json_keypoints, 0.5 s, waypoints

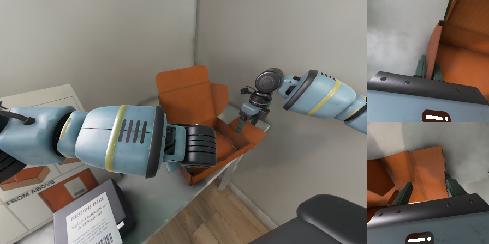R 514 -412 27, -1 6 -100, 17 -98 -6, 81. L 471 -85 19, 50 9 -86, 19 -98 1, 13. Base. Head -19 40. Camera 235 -27 391, 72 -25 -65, -33 -94 0
{"right": {"points": [516.0, -419.1, 147.1, 505.9, -361.9, 30.6, 523.1, -461.1, 24.1]}, "left": {"points": [411.3, -95.8, 122.6, 474.2, -101.7, 19.2, 467.7, -68.9, 18.8]}, "base": [0.0, 0.0, 0.000], "head": [-0.334, 0.706]}

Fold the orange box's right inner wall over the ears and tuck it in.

{"right": {"points": [512.4, -389.3, 171.6, 508.8, -369.6, 51.8, 515.3, -406.6, 51.4]}, "left": {"points": [412.8, -96.9, 105.4, 479.2, -100.5, 4.1, 472.5, -67.8, 4.0]}, "base": [-0.1, 0.1, 0.000]}
